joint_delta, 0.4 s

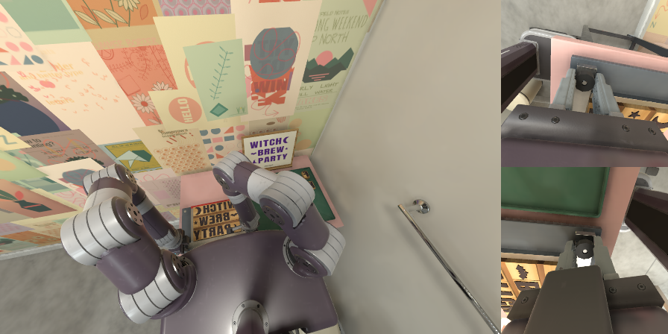R joints -39 44 49 105 0 -19 113, 227 -53 39, 0 0 -100, -96 -29 0, 29. L joints 24 38 60 104 0 -22 -113, 226 262 39, 0 0 -100, 100 0 0, 29. Torso joints 886. Base. Head -12 54. Camera 13 -13 902, 57 -12 -81, -20 -98 0

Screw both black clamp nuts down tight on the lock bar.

R502503497498498502862490 L500502500498502501142490 B500500500
